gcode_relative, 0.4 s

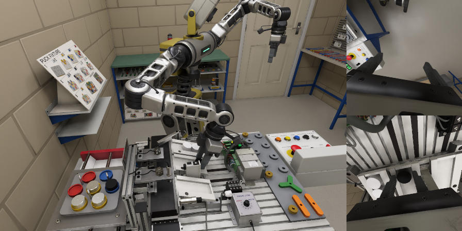R 304 -450 944, -26 -19 -95, 60 -80 0, 44. L 396 244 1162, 0 0 -100, 0 100 0, 110. Base. Camera 520 -954 1485, -47 71 -53, 85 53 -4

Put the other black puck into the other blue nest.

T1 G91 G1 X-0.1 Y-0.1 Z-0.4 A0.0 B0.0 C0.0 S28.3
